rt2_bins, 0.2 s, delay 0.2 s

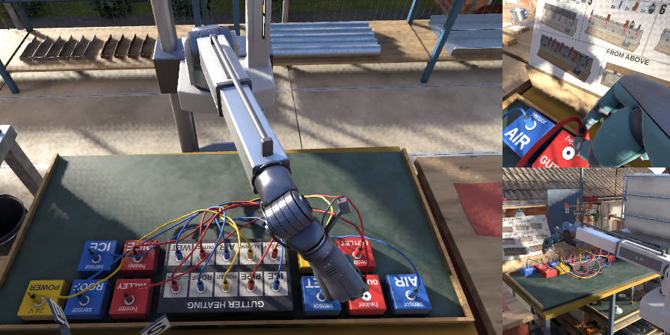R 872 307 150, -18 58 -80, 97 22 -6, 0, tips 14 38 121, 17 60 122, 7 33 70, -8 28 63, -17 31 56. Base. Camera 1141 66 849, -64 4 -77, 7 100 0

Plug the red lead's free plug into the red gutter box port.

0 128 128 120 128 128 128 255 128 128 128 128 128 128 128 128 128 128 128 128 128 128 128 128 128 128
